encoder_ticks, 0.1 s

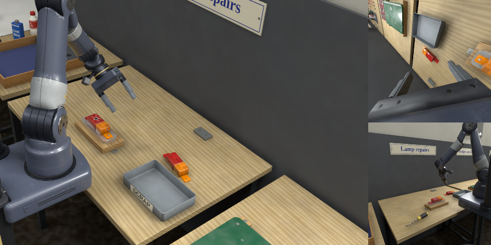R joints -39 28 109 -46 68 30, 391 74 235, 26 -65 -71, -50 55 -68, 93. Torso joints 589. Base. Camera -383 -1091 1136, 56 60 -57, 76 -64 8
1609,2361,3291,1521,2818,2387,93,589,0,0,2048

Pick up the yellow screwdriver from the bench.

1596,2351,3288,1655,2718,2554,89,589,0,0,2048
